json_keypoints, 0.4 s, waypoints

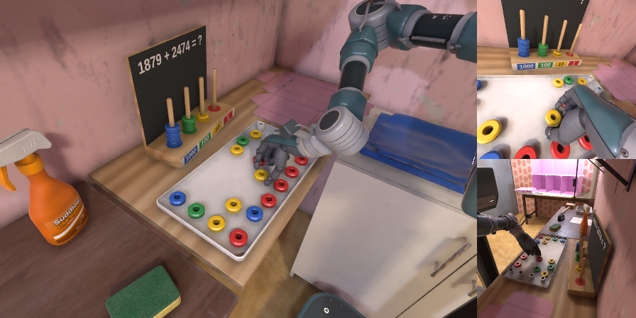R 416 25 21, 17 33 -93, 90 -44 1, 28, tips 15 17 124, 15 76 125, 6 43 74, -10 40 66, -22 39 59. Camera 170 425 457, 48 -59 -65, -74 -67 6
{"arm": {"points": [395.6, -15.1, 132.0, 394.5, 35.2, 20.4, 437.2, 14.3, 20.8], "thumb": [15.1, 17.4, 124.4], "index": [14.6, 76.4, 125.4], "middle": [6.2, 43.3, 74.1], "ring": [-10.2, 40.1, 65.9], "little": [-21.6, 38.8, 59.4]}}

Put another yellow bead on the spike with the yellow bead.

{"arm": {"points": [395.4, -15.7, 131.9, 398.5, 33.4, 20.7, 433.3, 15.9, 20.8], "thumb": [15.2, 22.7, 124.0], "index": [15.3, 70.4, 125.0], "middle": [6.4, 43.6, 73.4], "ring": [-10.3, 40.2, 65.4], "little": [-21.2, 39.3, 59.1]}}
